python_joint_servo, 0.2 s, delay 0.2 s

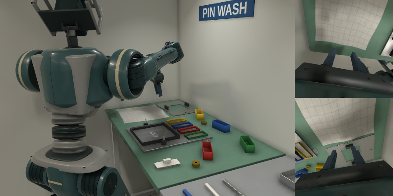R joints 100 15 -112 62 -82 79 -82, 600 -129 117, 11 -13 -98, 80 61 1, 46. L joints 85 22 -85 92 86 -92 18, 466 52 115, 0 -1 -100, -79 -62 0, 46. Torso joints 406. Base. Camera -730 -606 484, 89 37 -27, 37 -93 -4
right.servo_j([1.754, 0.258, -1.962, 1.089, -1.426, 1.373, -1.425])
right.gripper.move(0.046)
left.servo_j([1.492, 0.389, -1.492, 1.614, 1.500, -1.613, 0.314])
left.gripper.move(0.046)
torso.move(0.406)
base.move(0.000, 0.000, 0.000)

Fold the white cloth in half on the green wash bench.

right.servo_j([1.753, 0.259, -1.962, 1.088, -1.426, 1.372, -1.426])
left.servo_j([1.492, 0.388, -1.493, 1.613, 1.499, -1.613, 0.313])
base.move(0.002, 0.000, 0.011)
